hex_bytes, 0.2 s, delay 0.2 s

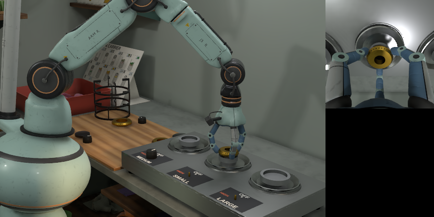R 210 556 1402, -1 100 -1, -13 1 99, 57, tips 0 -37 146, 32 18 146, -32 18 146. Base. Camera 673, 0 29 96, 100 -1 0

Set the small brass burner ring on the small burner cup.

8008008248008008009628007188419178A385C6E489885C800800800
